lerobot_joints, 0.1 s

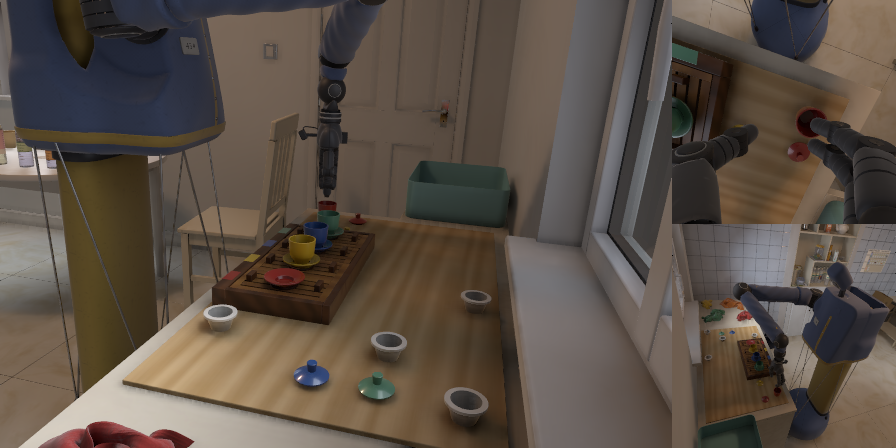R joints 98 9 -110 125 -70 -3 103, 492 85 129, -1 -1 -100, -18 98 0, 67, tips 0 -45 176, 15 44 178, -15 44 178. Torso joints 761. Base. Camera 761 -1348 475, -16 94 -30, 98 18 4
{"j1.pos": 98.5, "j2.pos": 8.9, "j3.pos": -109.9, "j4.pos": 124.6, "j5.pos": -70.3, "j6.pos": -3.2, "j7.pos": 103.3, "grip.pos": 44, "thumb_x.pos": 0.0, "thumb_y.pos": -45.4, "thumb_z.pos": 176.3, "index_x.pos": 15.2, "index_y.pos": 43.8, "index_z.pos": 177.7, "middle_x.pos": -15.2, "middle_y.pos": 43.9, "middle_z.pos": 178.1, "t1.pos": 761.5, "forward.pos": 0.0, "left.pos": 0.0, "turn_left.pos": 0.0}

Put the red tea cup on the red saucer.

{"j1.pos": 96.9, "j2.pos": 5.1, "j3.pos": -109.9, "j4.pos": 121.6, "j5.pos": -70.0, "j6.pos": -4.1, "j7.pos": 104.2, "grip.pos": 44, "thumb_x.pos": 0.0, "thumb_y.pos": -45.2, "thumb_z.pos": 176.4, "index_x.pos": 15.2, "index_y.pos": 43.9, "index_z.pos": 177.8, "middle_x.pos": -15.2, "middle_y.pos": 44.0, "middle_z.pos": 178.1, "t1.pos": 761.9, "forward.pos": 0.0, "left.pos": 0.0, "turn_left.pos": 0.0}
